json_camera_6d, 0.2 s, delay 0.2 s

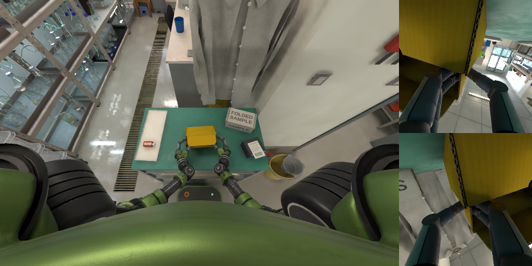R 112 29 926, -39 -79 47, -92 30 -26, 0, tips 0 -7 143, 12 6 146, -12 8 146. L -89 43 920, 24 -84 49, -97 -16 19, 0, tips 0 6 144, 12 -7 146, -12 -9 147. Base. Head 0 63. Camera 931, 0 -45 -89
{"right": {"position": [0.112, 0.029, 0.926], "rotation": [-0.066, 0.532, 0.844, -0.917, 0.302, -0.262], "gripper": 0.000, "thumb": [0.000, -0.007, 0.143], "index": [0.012, 0.006, 0.146], "middle": [-0.012, 0.008, 0.146]}, "left": {"position": [-0.089, 0.043, 0.920], "rotation": [0.081, 0.518, 0.852, -0.968, -0.164, 0.191], "gripper": 0.000, "thumb": [0.000, 0.006, 0.144], "index": [0.012, -0.007, 0.146], "middle": [-0.012, -0.009, 0.147]}, "base": [0.000, 0.000, 0.000], "head": [0.001, 1.101]}

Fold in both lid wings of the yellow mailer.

{"right": {"position": [0.111, 0.029, 0.926], "rotation": [-0.065, 0.532, 0.844, -0.916, 0.303, -0.262], "gripper": 0.000, "thumb": [0.000, 0.008, 0.136], "index": [0.012, -0.009, 0.138], "middle": [-0.012, -0.007, 0.138]}, "left": {"position": [-0.088, 0.042, 0.918], "rotation": [0.081, 0.518, 0.851, -0.967, -0.165, 0.193], "gripper": 0.001, "thumb": [0.000, 0.009, 0.144], "index": [0.012, -0.009, 0.147], "middle": [-0.012, -0.011, 0.147]}, "base": [0.000, 0.000, 0.000], "head": [0.002, 1.101]}
